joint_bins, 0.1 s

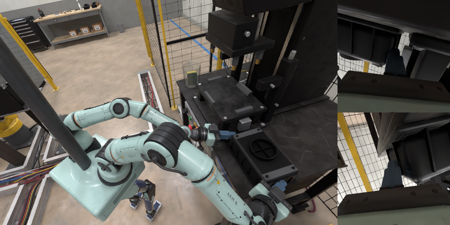R joints 82 27 -9 89 -82 -65 56, 176 -745 40, 86 -36 -36, 43 90 12, 0. L joints -54 86 22 54 22 -28 -51, 318 -550 39, 50 -84 -19, 85 52 -6, 0. Torso joints 331. Camera -156 -587 628, 57 45 -69, 50 -85 -14

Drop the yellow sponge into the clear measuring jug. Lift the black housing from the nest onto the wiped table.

130 131 127 122 127 126 131 0 131 126 129 133 124 127 130 0 128
